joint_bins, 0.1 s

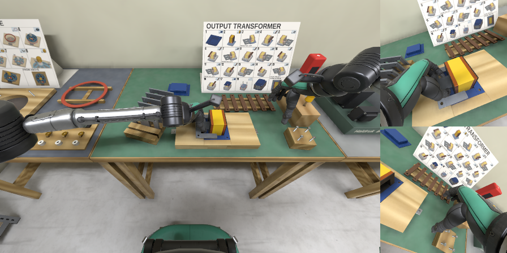R joints 44 76 -32 124 58 -71 42, 493 -296 122, 1 0 -100, 100 2 1, 90, tips 15 -6 125, 21 99 125, 4 99 126, -12 100 122, -27 97 106. L joints 82 34 -91 113 36 -61 100, 489 -54 43, 0 -42 -91, -100 0 0, 20, tips 14 -23 125, 15 -71 125, 6 -45 63, -10 -43 56, -22 -42 51. Torso joints 224. Base. Head 0 42. Camera 147 0 449, 64 0 -77, 0 -100 0

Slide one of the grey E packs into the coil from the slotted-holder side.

128 128 128 128 128 128 128 241 128 128 128 128 128 128 128 128 128 128 128 128 128 128 128 128 128 128 128 128 128 128 13 128 128 128 128 128 128 128 128 128 128 128 128 128 128 128 128 128 128 128 128 128
